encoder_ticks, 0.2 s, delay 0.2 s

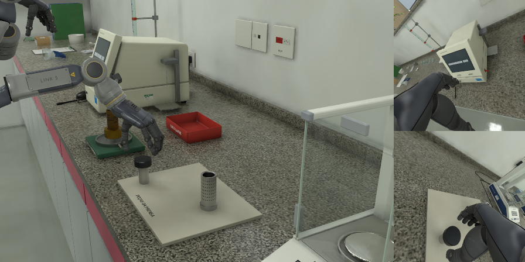R joints 13 -20 25 114 -13 -65 37, 259 -448 114, -1 0 -100, 35 -94 -1, 68, tips 15 6 124, 21 88 126, 4 88 126, -12 89 122, -28 90 109. L joints -54 59 57 112 -44 -98 -30, 492 141 370, 0 0 -100, -100 0 0, 96, tips 15 12 123, 21 -106 124, 4 -106 125, -13 -107 122, -28 -104 102. Torso joints 828. Base. Camera -598 -1092 550, 82 45 -35, 48 -88 -1
2194,1816,2338,3347,1901,1304,2469,68,15,6,124,21,88,126,4,88,126,-12,89,122,-28,90,109,1430,2717,2696,3321,1548,933,1702,96,15,12,123,21,-106,124,4,-106,125,-13,-107,122,-28,-104,102,828,0,0,2048

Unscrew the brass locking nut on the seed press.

2142,1886,2234,3455,1795,1093,2546,68,15,5,124,21,88,126,4,89,126,-12,89,122,-28,90,109,1431,2717,2696,3320,1548,933,1702,96,15,12,123,21,-106,124,4,-106,125,-13,-107,122,-28,-104,102,828,0,0,2048
